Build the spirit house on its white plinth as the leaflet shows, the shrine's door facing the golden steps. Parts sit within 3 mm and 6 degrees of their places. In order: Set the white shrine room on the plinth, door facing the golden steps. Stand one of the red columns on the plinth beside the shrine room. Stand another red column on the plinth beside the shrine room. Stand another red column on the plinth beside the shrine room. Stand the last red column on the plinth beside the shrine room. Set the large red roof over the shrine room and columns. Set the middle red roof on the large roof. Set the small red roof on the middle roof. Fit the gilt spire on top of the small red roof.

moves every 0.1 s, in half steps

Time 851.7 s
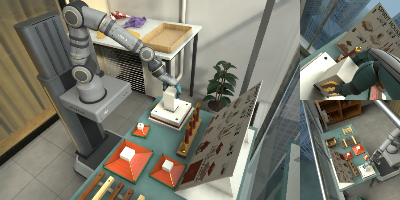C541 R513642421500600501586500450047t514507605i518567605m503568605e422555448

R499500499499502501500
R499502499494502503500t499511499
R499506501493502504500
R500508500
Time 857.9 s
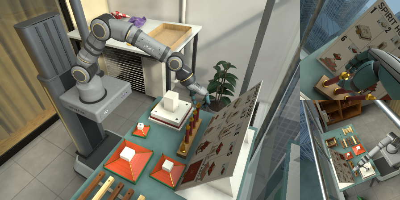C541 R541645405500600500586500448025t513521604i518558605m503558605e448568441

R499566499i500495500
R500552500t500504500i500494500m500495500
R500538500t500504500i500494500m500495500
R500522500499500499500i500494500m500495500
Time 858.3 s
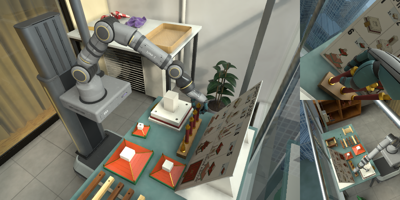C541 R541653405500600500586500448013t513526604i518551606m503552605e451570440

R499512499t500504500i500494500m500495500
Rt500504500i500494500m500495500
Rt500499500i500499500m500497500
Rt500504498i500497498m500499499
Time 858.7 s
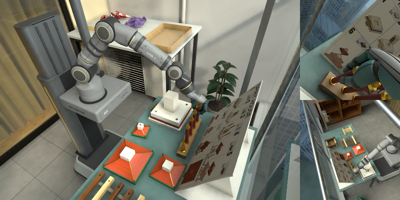C541 R541654405501600500586499449010t513526605i518548606m503548606e452570441

Rt500508498i499495498
Rt500509498
Rm500498499
R499498499i500495498
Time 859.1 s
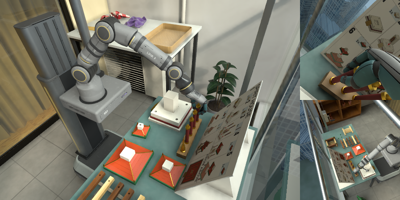C541 R541654405500600500586499448008t513528604i517548606m503550605e452571441

R499490499t500504499i500496499
R499478499
R501458499
R501440499
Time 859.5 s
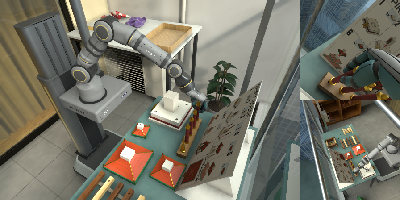C541 R541650405500600500586499448008t513527605i518548606m503549605e451570441

R500420500
R499404501
R496394507
R493392515
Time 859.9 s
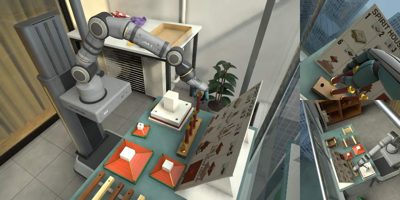C541 R540636405501600500586499448008t513527605i518547606m503549605e446566441

R488408528500500503500
R482428542
R476458556
R472484569499500501500
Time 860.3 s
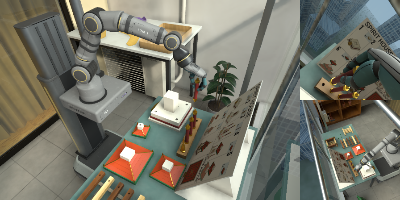C541 R538625412500600499586500448008t513527605i518547606m503549605e441562444

R469516577
R468540579
R472558566
R479564551
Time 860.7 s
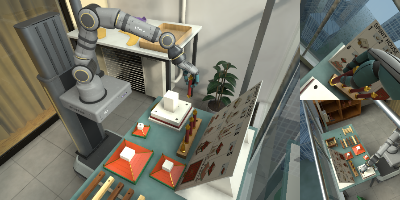C541 R533631424499600499586500448008t513527605i518547606m503549605e436560449

R488566531
R493562515
R497552506
R499538501
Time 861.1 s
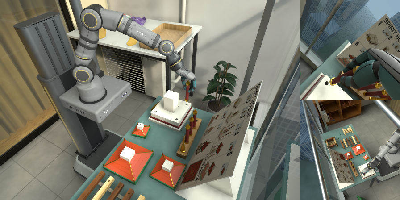C541 R532641427499600499586500448008t513527605i518547606m503549605e438561450

R499524499
hold
hold
Rt501505499m500499500
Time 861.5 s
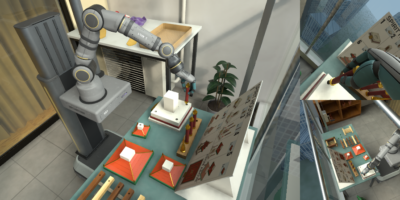C541 R532643427499600499586500448008t513527605i518547606m503549605e439561451

hold
hold
hold
R499502499503500497500
R500504497504500496500
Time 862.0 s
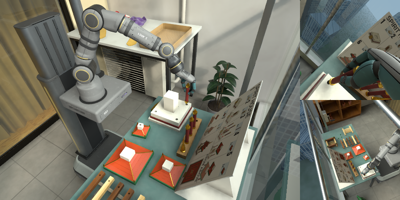C541 R532643427499600499586500449008t513527605i518548606m503550606e439561451

R500508497
R499512499504500499500
R499516499
R499516499
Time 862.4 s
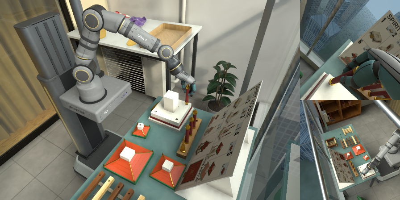C541 R532645427501600501586500448008t513527605i518548606m503550606e439561450

R500514500
R500514500
R500512500
R500508497
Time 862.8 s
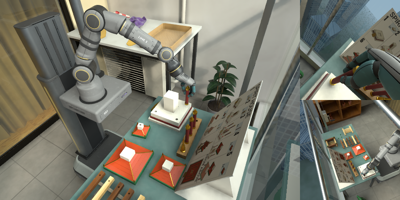C541 R532647427501600502586500449008t513527605i518548606m503550606e440562450

hold
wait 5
R500502497
hold
hold
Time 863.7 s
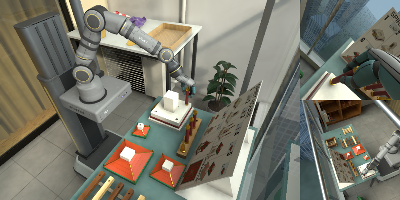C541 R532648427501600502586500449008t513527605i518547606m503549606e441562450

R501502499t500503499i500498499
Rt500501500i500499500m500499500
Rt500499500i500501500m500501500
Rt500498500i500502500m500502500
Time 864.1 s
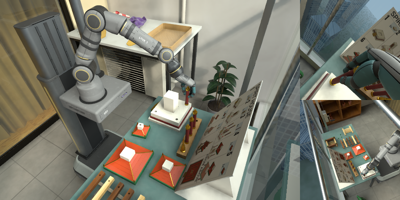C541 R532648427501600502586500448010t513526605i518548606m503550606e441562450

Rt500498500i500503500m500503500
R499500499t500497500i500503500m500504500
Rt500493500i500510500m500508500
Ri500510500m500508500
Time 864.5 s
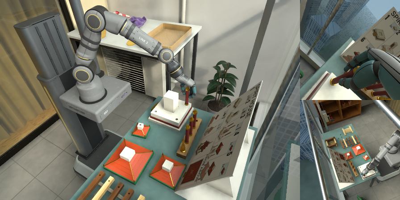C541 R532648427501600502586500448022t513521605i518555606m503556606e441562450

Rt500496500m500505500
hold
hold
hold
hold
